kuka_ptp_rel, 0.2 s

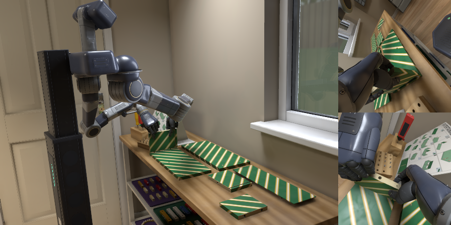R joints -17 67 -61 31 88 -62 -41, 513 196 870, -22 5 -97, 19 98 1, 4, tips 16 32 124, 17 57 125, 6 45 62, -10 43 55, -22 42 50. L joints 72 33 -68 99 72 -94 -93, 414 212 868, 29 -6 -95, 17 99 -1, 2, tips 14 -35 124, 16 -60 125, 7 -45 62, -10 -43 56, -22 -42 51. Torso joints 591. Base. Camera -383 -1216 1330, 53 83 -20, 83 -55 -6

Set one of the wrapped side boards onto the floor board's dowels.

R: PTP_REL {A1 -1.02, A2 -0.17, A3 0.56, A4 -2.32, A5 0.43, A6 0.43, A7 -1.74}
R: GRIP(0.0)
R: SET_thumb({thumb_x -2.4, thumb_y -0.5, thumb_z 0.1})
R: SET_index({index_x 0.8, index_y -1.6, index_z -1.1})
L: PTP_REL {A1 0.49, A2 0.14, A3 -1.33, A4 -1.00, A5 0.10, A6 1.21, A7 -0.77}
L: GRIP(0.0)
SET_torso({t1 -2.0})
